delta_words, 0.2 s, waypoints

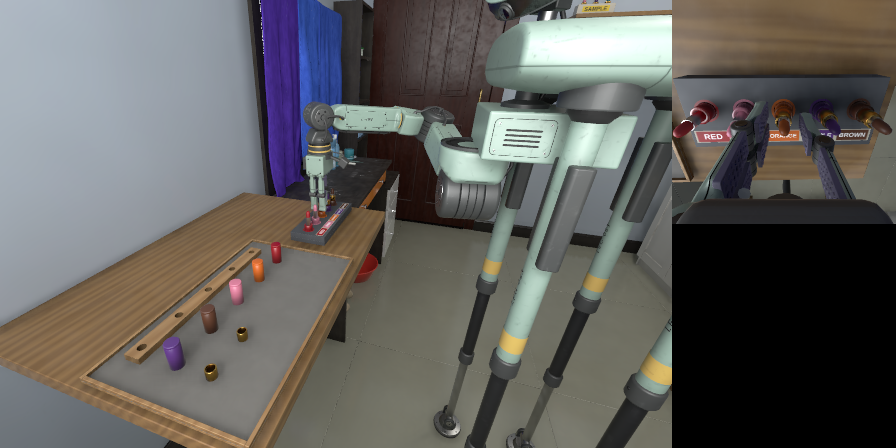R -41 344 873, 2 100 2, 33 -2 94, 33. Base. Camera 419, 0 43 90, 100 -1 0

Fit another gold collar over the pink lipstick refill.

R up 33 near 1 B500500500
